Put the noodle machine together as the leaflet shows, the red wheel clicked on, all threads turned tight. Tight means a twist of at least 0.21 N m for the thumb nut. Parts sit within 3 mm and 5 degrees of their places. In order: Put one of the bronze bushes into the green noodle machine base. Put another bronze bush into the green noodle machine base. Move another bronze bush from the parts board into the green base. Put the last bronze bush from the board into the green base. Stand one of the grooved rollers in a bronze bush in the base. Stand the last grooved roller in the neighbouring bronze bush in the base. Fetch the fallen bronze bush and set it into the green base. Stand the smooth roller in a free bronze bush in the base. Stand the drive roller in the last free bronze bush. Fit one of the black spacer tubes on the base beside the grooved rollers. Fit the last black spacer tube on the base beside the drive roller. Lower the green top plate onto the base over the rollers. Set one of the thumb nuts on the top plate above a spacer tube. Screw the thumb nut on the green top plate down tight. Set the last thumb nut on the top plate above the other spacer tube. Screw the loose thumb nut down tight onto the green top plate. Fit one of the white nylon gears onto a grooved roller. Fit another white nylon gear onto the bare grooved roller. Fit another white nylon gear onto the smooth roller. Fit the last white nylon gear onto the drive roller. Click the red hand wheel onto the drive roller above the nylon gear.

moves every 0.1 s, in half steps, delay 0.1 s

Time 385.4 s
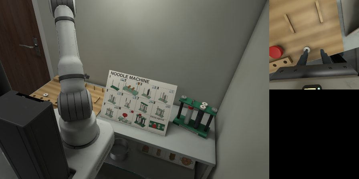C535 R416690476501600500583499444044e427541450

R466528509
hold
hold
R500500500
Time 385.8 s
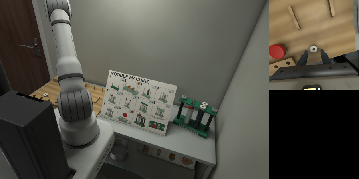C535 R414693477500600500583500444044e424544452

hold
hold
R501502502
R501504504
R501504507
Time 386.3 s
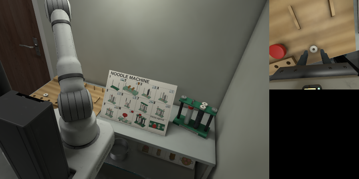C535 R414693478500600500583500444044e424545453

R501504504
R501510502
R501516502
R498520501
